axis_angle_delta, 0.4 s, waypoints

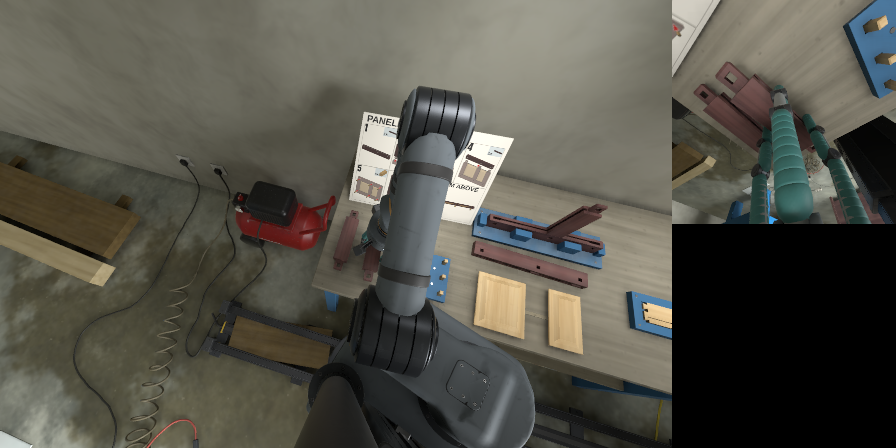R 304 268 876, 6 6 -100, 38 -93 -3, 64. Base. Camera -13 204 1719, 33 23 -91, 57 -82 0

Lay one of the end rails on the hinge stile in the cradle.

position: 11.6 -6.6 5.7; rotation: 0.66 -0.75 0.00 27.1; gripper: 5.0
base: 0.0 0.0 0.0
